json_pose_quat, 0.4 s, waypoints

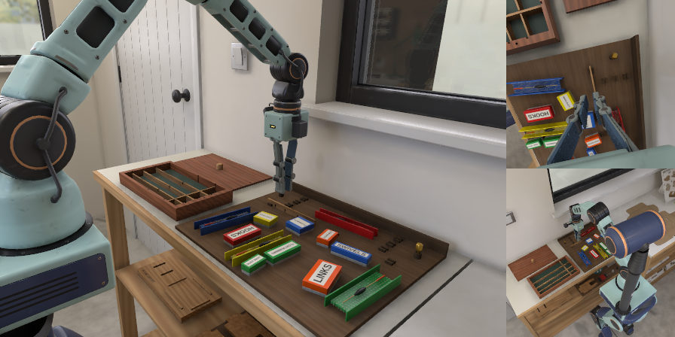R 566 10 90, 0 0 -100, 100 7 0, 14. Base. Camera -46 -588 433, 61 72 -34, 76 -65 1
{"arm": {"position": [0.566, 0.010, 0.090], "rotation": [0.000, -0.684, -0.730, 0.003], "gripper": 0.014}, "base": [0.000, 0.000, 0.000]}

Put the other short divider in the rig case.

{"arm": {"position": [0.579, -0.008, 0.077], "rotation": [-0.002, -0.706, -0.708, 0.003]}}
